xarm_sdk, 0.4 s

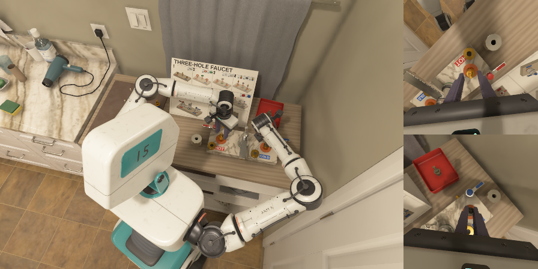R 573 -216 98, 35 -16 -92, -43 -90 -1, 14. L 489 -11 93, 0 0 -100, 20 98 0, 40. Base. Camera -54 -275 1115, 41 29 -86, 56 -83 -1
right.set_servo_cartesian([572.9, -216.1, 98.4, -179.5, -23.0, -25.9])
right.set_gripper_position(90)
left.set_servo_cartesian([489.5, -10.8, 92.8, 179.9, 0.2, 168.3])
left.set_gripper_position(263)
base.move(0.0, 0.0, 0.0)

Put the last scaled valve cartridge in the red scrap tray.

right.set_servo_cartesian([621.9, -189.7, 128.4, -180.0, -22.3, -14.7])
right.set_gripper_position(0)
left.set_servo_cartesian([477.6, 35.2, 134.4, 183.1, -1.3, 177.1])
base.move(0.0, 0.1, 0.0)
